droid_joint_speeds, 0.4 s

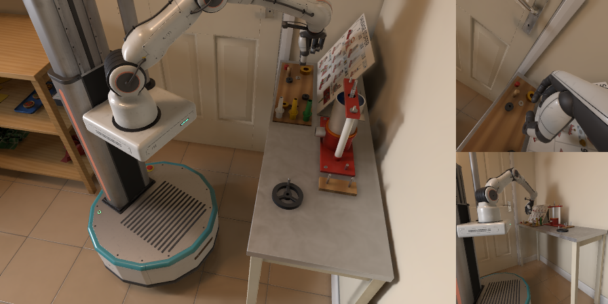R joints -54 47 66 22 63 -96, 383 665 871, 0 -1 -100, -40 92 -1, 12, tips 24 43 155, 25 91 157, 9 62 105, -14 57 94, -30 55 85. Torso joints 458. Base. Camera 840 -543 1594, -40 57 -71, 82 57 -1

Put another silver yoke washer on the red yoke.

[-0.13, 0.66, -0.78, -0.14, 0.32, -0.26, 0.92, 0.000, 0.000, 0.000, 0.000, 0.000, 0.000, 0.000, 0.000, 0.000, 0.000, 0.000, 0.000, 0.000, 0.000, 0.000, 0.000, 0.000, 0.000, 0.000]
